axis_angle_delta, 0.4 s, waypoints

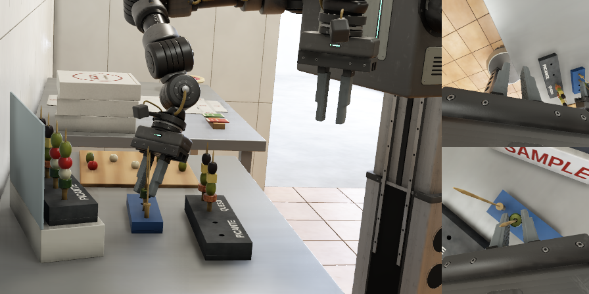R 538 -93 70, 43 25 -87, 50 -87 0, 21. L 421 300 299, 0 0 -100, 57 -82 0, 20. Camera 1108 1099 490, -51 -83 -24, -86 51 7

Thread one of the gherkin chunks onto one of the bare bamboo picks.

right position: 0.0 0.0 -0.1; rotation: 0.52 -0.85 -0.03 0.1; gripper: 3.3
left position: 0.0 0.0 0.0
